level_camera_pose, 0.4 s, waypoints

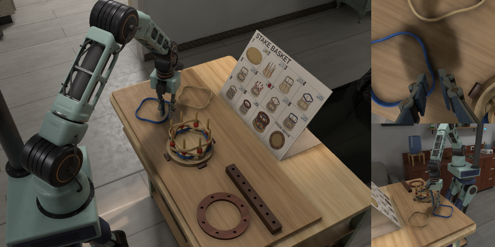R -68 987 1066, -1 100 0, 93 1 -35, 22. Base. Camera 1874, 0 70 71, 100 0 0
R483747516499600500593501465022 B500500500

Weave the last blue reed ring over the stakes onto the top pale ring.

R483751516
